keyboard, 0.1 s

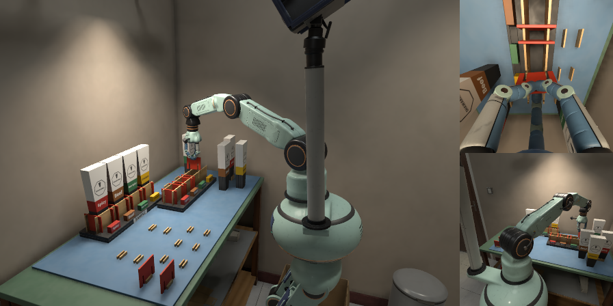R -192 511 1588, 0 100 0, -66 0 76, 0, tips 0 -7 145, 6 1 145, -9 6 147. Base. Camera 693, 0 29 96, 100 -1 0

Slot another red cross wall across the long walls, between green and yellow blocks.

> d1 f2 s1 i1 e3 z25
